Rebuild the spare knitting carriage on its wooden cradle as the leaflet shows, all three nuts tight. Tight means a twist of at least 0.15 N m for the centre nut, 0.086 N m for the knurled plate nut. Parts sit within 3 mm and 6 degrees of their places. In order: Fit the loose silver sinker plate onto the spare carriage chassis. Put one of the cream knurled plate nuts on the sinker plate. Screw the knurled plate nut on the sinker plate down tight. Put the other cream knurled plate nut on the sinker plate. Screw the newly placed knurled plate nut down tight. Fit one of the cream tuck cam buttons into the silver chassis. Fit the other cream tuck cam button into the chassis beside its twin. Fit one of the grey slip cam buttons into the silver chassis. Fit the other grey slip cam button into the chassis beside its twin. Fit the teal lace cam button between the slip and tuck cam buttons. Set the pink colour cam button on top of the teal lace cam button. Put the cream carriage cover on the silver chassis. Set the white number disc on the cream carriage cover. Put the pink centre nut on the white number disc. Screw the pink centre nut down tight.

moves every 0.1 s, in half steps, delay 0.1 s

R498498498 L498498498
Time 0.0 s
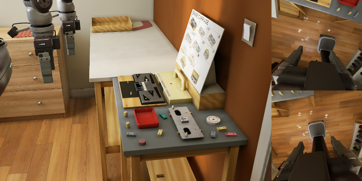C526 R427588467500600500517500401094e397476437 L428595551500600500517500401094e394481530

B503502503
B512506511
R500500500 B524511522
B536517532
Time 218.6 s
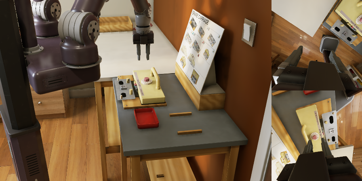C526 R506620585500600500400500496032e482514541 L441600634500600499550500414094e420489594

hold
hold
hold
hold
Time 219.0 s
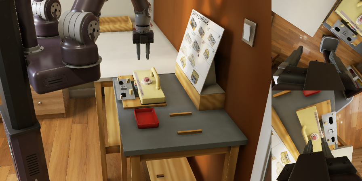C526 R506619585500600500400500495032e482513541 L441600634500600499550500414094e420489594

hold
hold
hold
hold
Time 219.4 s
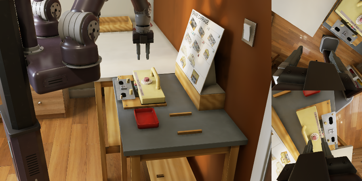C526 R506619585500600500400500495032e482513541 L441600634500600500550500414094e420489594

done
